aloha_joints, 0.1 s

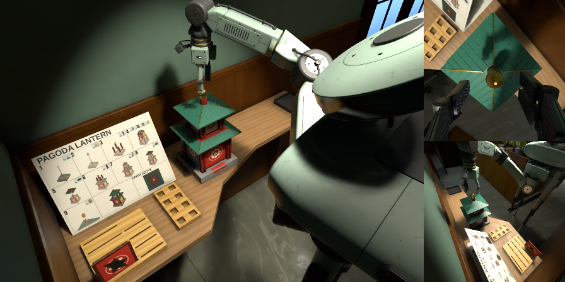R joints 63 123 -78 78 118 -104 164, 733 -150 392, 7 -2 -100, 62 -78 6, 70. Torso joints 604. Base. Camera 56 422 889, 56 -50 -66, -69 -73 -4
[1.099, 2.145, -1.355, 1.357, 2.063, -1.809, 2.861, 0.58, 0.604, 0.000, 0.000, 0.000]

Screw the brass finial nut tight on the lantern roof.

[1.193, 2.120, -1.214, 1.502, 2.031, -1.824, 2.870, 0.58, 0.605, 0.000, 0.000, 0.000]
